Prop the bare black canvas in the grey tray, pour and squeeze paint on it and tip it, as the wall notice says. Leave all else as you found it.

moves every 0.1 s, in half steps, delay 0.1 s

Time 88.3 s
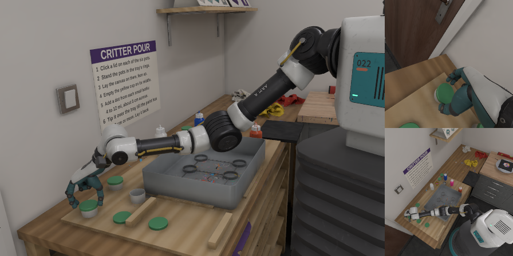C518 R412631473500600500400500501059t515509625i524584626m506583625r490541563l479538556e517582482

Rt500511500i500489500m500488500l500501502
Rt500510500i500494500m500495500
Rt500503500i500495500m500496500
Rt500503500m500498500
Rt500502499i500496499m500497499
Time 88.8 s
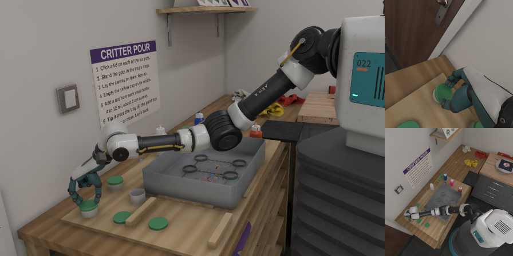C518 R413628473500600500400500501035t515522625i524573626m506572625r490540566l478539559e518582484

Rt500501500i500498500m500499500
Rt500501500
R504506498i500501500
R504518498
R504524498
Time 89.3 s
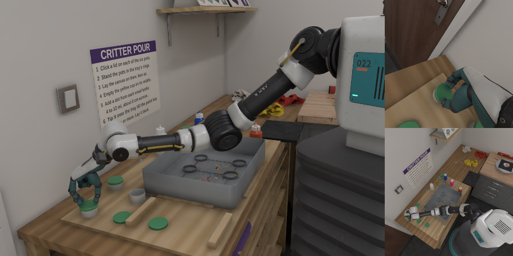C518 R413629473500600500400500501031t515523625i524569626m506570625r490540566l478539559e518582483

R504528500m500501500
R504528500t500502500
hold
Ri500502501m500502501
Rt500504499
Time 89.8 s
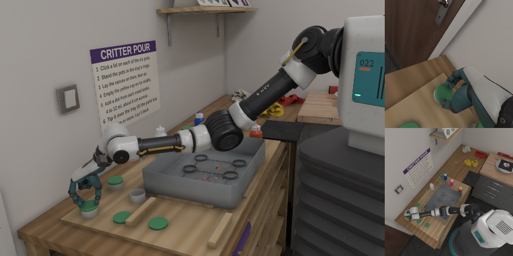C518 R413630473498600500400498501032t515522625i524569625m506569625r490540566l478539559e517582482

Ri500503501
R506516499t501505499
R506498499t501506499
R504480500i500504502m501503502
R504468498i500499500m500499500
